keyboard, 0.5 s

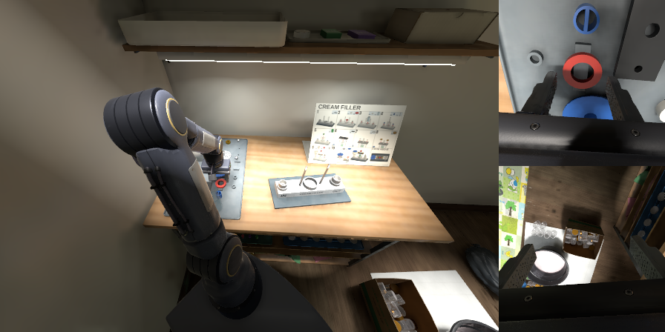R 494 405 -55, 0 100 0, -32 0 95, 110. L -134 596 469, 1 100 10, -100 0 5, 57. Base. Head 43 47. Camera 647, 0 73 68, 100 0 0

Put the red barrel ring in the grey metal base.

L> d1 f22 s1
